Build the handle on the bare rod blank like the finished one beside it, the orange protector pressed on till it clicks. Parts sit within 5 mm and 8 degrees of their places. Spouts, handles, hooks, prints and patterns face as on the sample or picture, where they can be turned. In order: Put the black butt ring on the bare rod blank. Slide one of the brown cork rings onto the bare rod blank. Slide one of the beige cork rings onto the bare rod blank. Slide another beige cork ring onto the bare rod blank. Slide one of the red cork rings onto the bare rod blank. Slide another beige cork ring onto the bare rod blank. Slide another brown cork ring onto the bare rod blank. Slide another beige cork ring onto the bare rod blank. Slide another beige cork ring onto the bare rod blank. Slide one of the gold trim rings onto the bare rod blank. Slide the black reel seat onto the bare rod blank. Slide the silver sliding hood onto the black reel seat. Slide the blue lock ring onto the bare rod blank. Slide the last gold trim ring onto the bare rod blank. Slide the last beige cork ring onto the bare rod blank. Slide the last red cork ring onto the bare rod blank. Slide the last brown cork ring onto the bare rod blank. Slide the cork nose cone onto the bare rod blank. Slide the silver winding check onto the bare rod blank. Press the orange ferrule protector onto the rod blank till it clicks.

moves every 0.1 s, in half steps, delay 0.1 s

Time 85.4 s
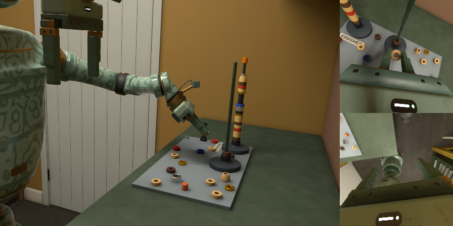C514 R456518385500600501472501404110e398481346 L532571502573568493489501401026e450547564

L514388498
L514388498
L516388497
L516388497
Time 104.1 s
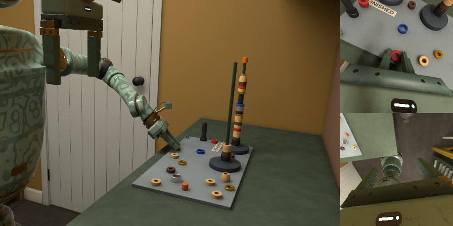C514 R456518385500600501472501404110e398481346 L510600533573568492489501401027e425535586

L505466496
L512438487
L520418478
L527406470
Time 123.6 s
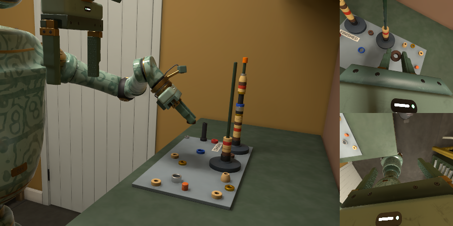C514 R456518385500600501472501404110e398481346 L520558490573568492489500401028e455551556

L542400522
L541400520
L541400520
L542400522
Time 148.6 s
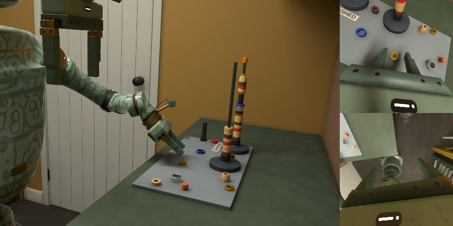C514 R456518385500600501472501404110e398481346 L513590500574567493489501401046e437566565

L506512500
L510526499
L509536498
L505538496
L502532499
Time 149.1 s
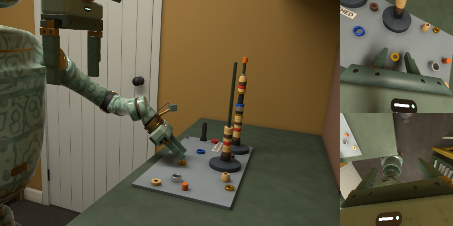C514 R456518385500600501472501404110e398481346 L514595499573568493490501401046e436567564

L498522501
L498510501
hold
hold
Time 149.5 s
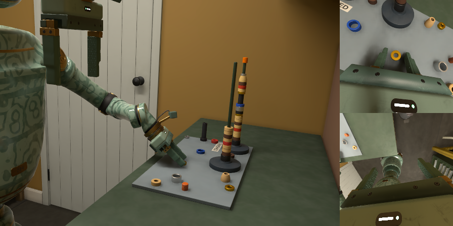C514 R456518385500600501472501404110e398481346 L514600499573567493489501401046e435568564

L500500500500500500469
hold
hold
hold
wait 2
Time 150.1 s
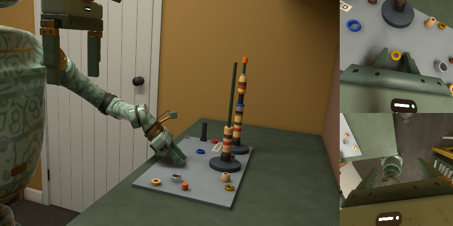C514 R456518385500600501472501404110e398481346 L515600499573567493489501401033e435568564

hold
hold
L500494500
L503474500
L506448500
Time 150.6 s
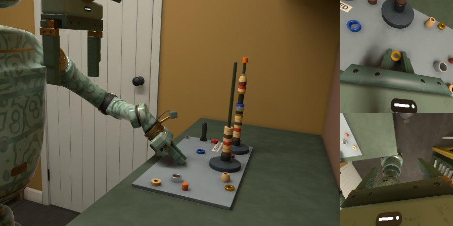C514 R456518385500600501472501404110e398481346 L515598499573567493489501401025e436568564

L514420501
L523400502
L530392501
L533386501e544468481
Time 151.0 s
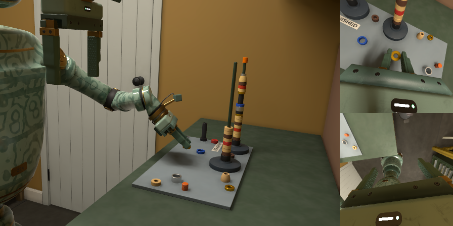C514 R456518385500600501472501404110e398481346 L518582500573567493490501401025e440564564

L533386501e546466477
L533388501e546462474
L534386503e546456471
L533388501
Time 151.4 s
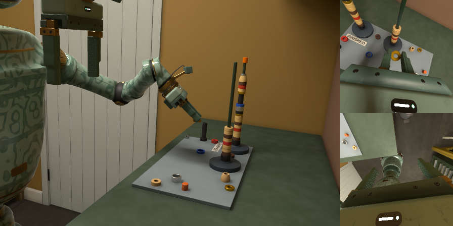C514 R456518385500600500472501404110e398481346 L525559500573568493490501401025e450556559

L535386502
L535390502
L533390501
L534388503
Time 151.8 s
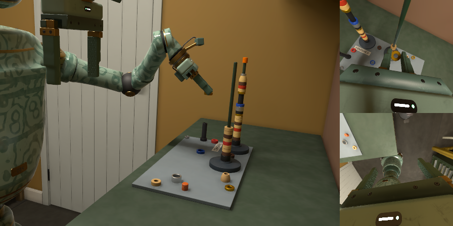C514 R456518385500600500472501404110e398481346 L532536500573568493490500401025e459545552

L533390501
L531396500
L527412501
L520436502
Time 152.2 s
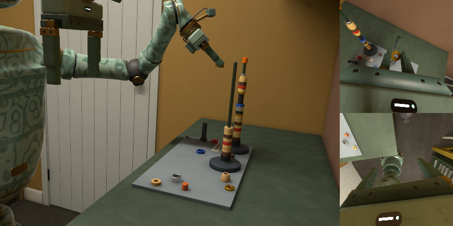C514 R456518384500600500472501404110e398481346 L540512501573568492490500401025e467527542

L510466502
L503488500
hold
hold
hold
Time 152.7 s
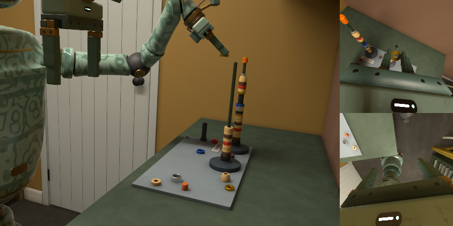C514 R456518385500600501472501404110e398481346 L541508501573568493490500401025e468525540

L517500499
L536502496
L542506494
L537508495
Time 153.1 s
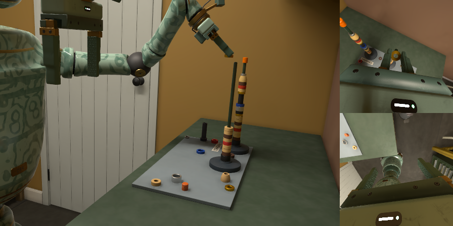C514 R456518385500600501472501404110e398481346 L546509500573568493490500401025e469524537

L524510498
L510512499
L503514500
L500512500
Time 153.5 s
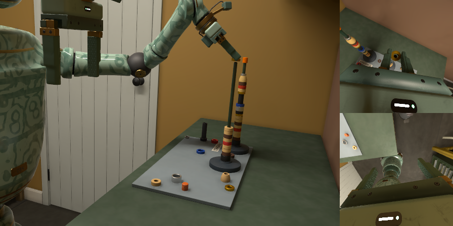C514 R456518385500600501472501404110e398481346 L551512500573568493490500401025e469525535

L498508501
hold
hold
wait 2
L499508498
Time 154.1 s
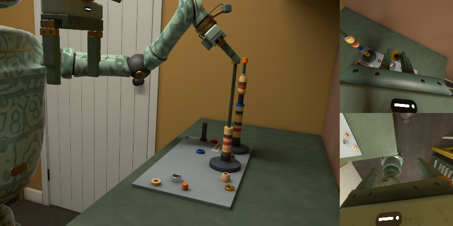C514 R456518385500600501472501404110e398481346 L551513500573568493490500401025e469525535

L499522498
L500540500e497532505
L498558501
L498578501
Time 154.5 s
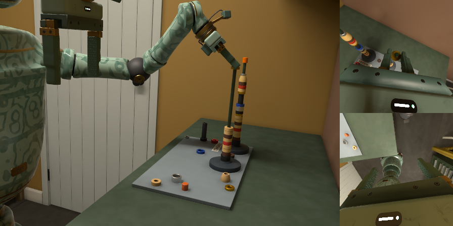C514 R456518385500600501472501404110e398481346 L551519500573568493490500401025e469529536

L498594501
L498602501
L497602500
L497604500
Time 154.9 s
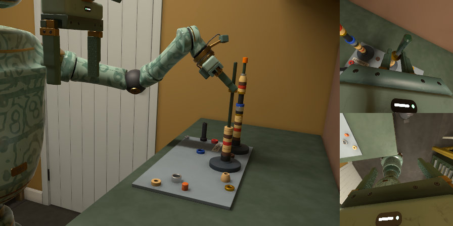C514 R456518385500600501472501404110e398481346 L551539500573568493490500401025e465540541

L499600498
L500592500
L498580501
L498558501
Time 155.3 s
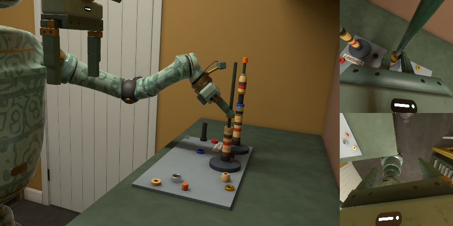C514 R456518385500600501472501404110e398481346 L551559500573568493490500401025e461551545

L499536498501500502500
L500516500
hold
hold
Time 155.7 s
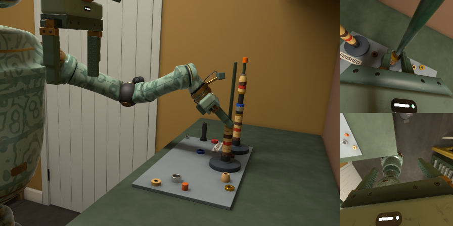C514 R456518384500600501472501404110e398481346 L551565500573568493490501401025e459554546

hold
L498502501498500501521
L498500501
hold
L497496503
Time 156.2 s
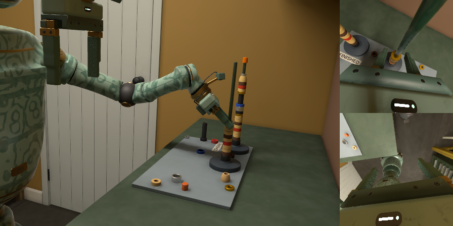C514 R457518385500600501472501404110e398481346 L551566500573568493490500401046e459554546

L479494512
L459494529500500500492
L446498556500498500500
L442504577500496500500e450502577
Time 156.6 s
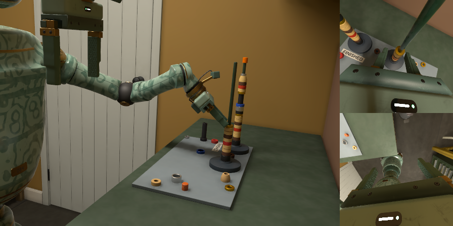C514 R457518384500600501472501404110e398481346 L546565504573568493490500401046e456554550

L444510592500494500500
L450516599501494502500
L457522601501494502500
L463526602
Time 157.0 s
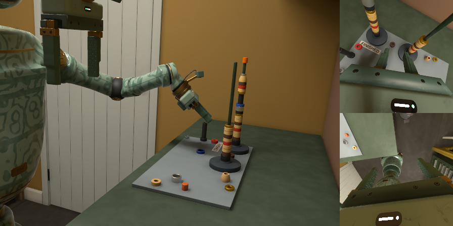C514 R456518385500600501472501404110e398481346 L535567522573568496494501400038e444553567

L472530603500496500500
L478534605500496500500
L486540604500496500500
L493542600500496500500
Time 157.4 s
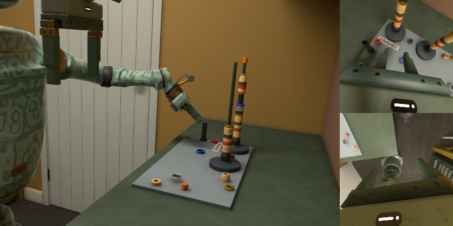C514 R456518385500600501472501404110e398481346 L529574544573568498496501400038e430543582

L503546594
L509548584500498500500
L511544566
L511534543
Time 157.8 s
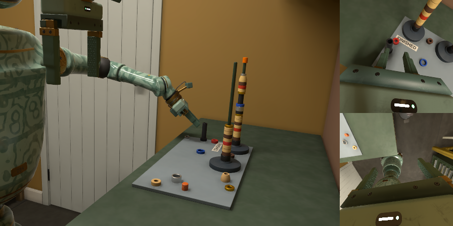C514 R456518385500600501472501404110e398481346 L530584562573568499498501400038e424533587

L507520520
hold
hold
hold
hold
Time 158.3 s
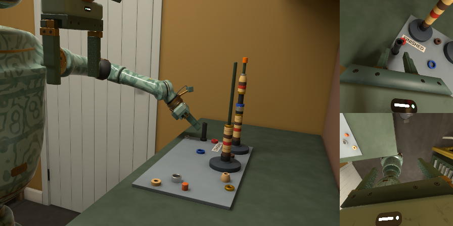C514 R456518385500600501472501404110e398481346 L532588566573568499498501400038e424535587

L513502500
L527506501
L536512499
L533516498
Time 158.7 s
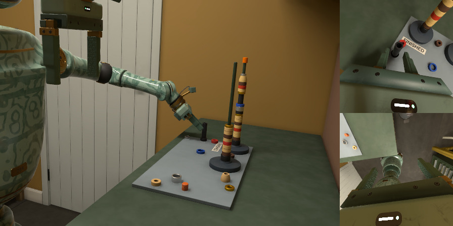C514 R456518385500600501472501404110e398481346 L535588566573568499498501400038e425539586

L520518499
L507516499
hold
L500502500
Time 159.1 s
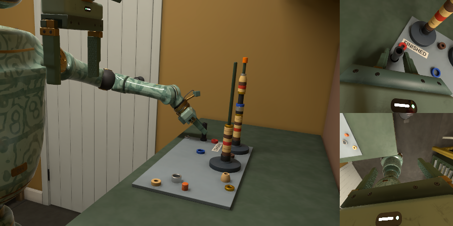C514 R456518385500600501472501404110e398481346 L539592566573568499498501400038e429546582

hold
L500500500500500500471
hold
hold
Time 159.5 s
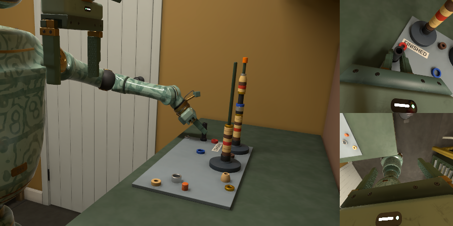C514 R456518385500600501472501404110e398481346 L539592566573568499498501400018e429546582

hold
L499496498
L498478491
L499454483
L498430467500502500500
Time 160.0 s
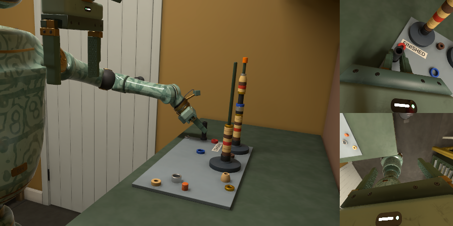C514 R456518385500600501472501404110e398481346 L539590565573568499498501400018e429546582

L498416452
L498410442500502500500
L500410438500502500500
L500412435500504500500
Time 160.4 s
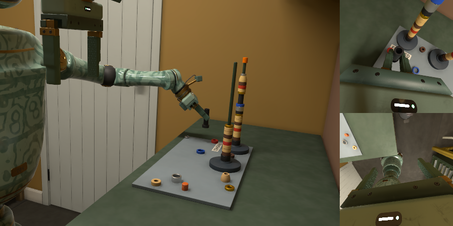C514 R456518385500600500472501404110e398481346 L539570553573568498497501400018e432542581

L500410435
L499410433499504498500
L499412433
L500414432500502500500
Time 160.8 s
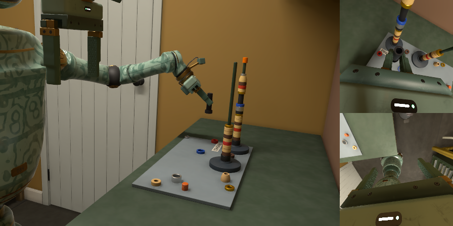C514 R456518385500600500472501404110e398481346 L539554542574568497495501400018e438542578

L500414432500502500500
L499414433500504500500
L497412432
L499414433500502500500
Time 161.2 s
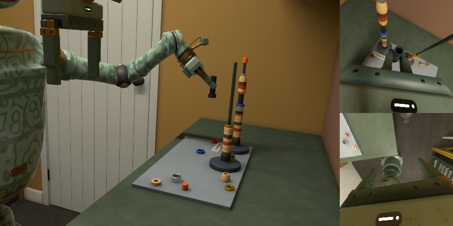C514 R456518385500600500472501404110e398481346 L539537527573568495493501400018e449540568

L500412432500502500500
L500412432500504500500
L500414435
L498414436
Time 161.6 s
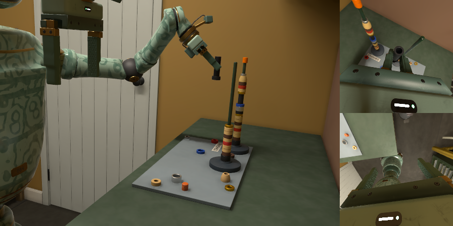C514 R456518384500600500472501404110e398481346 L539519513573568494491500400018e460531556

L501416439499502498500
L503432453
L503450469502502499500
L500472484
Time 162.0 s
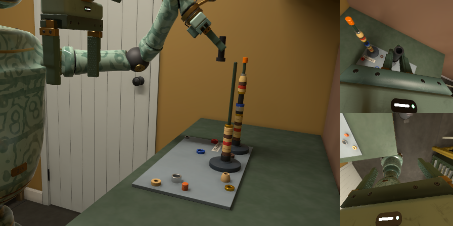C514 R456518384500600501472501404110e398481346 L539502502573568493490500401018e467518542

L500490494
hold
hold
hold
hold
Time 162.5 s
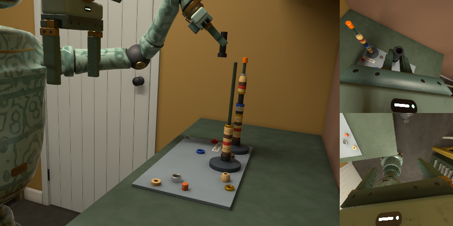C514 R456518385500600501472501404110e398481346 L540501501573568493490501401018e467517541

L517500499
L539502496
L550504494
L547506494499500498500
